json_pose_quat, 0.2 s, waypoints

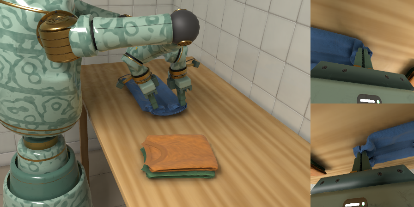R 413 -93 49, 41 -2 -91, 7 100 1, 3. L 529 -93 46, 23 0 -97, 1 -100 0, 3. Base. Camera -14 -1089 632, 35 81 -47, 93 -36 7
{"right": {"position": [0.413, -0.093, 0.049], "rotation": [0.212, 0.036, 0.977, -0.001], "gripper": 0.003}, "left": {"position": [0.529, -0.093, 0.046], "rotation": [0.002, 0.994, 0.003, 0.114], "gripper": 0.003}, "base": [0.000, 0.000, 0.000]}

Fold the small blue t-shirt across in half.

{"right": {"position": [0.412, -0.074, 0.066], "rotation": [0.211, 0.036, 0.977, 0.000], "gripper": 0.005}, "left": {"position": [0.529, -0.073, 0.063], "rotation": [0.000, 0.994, 0.004, 0.112], "gripper": 0.000}}
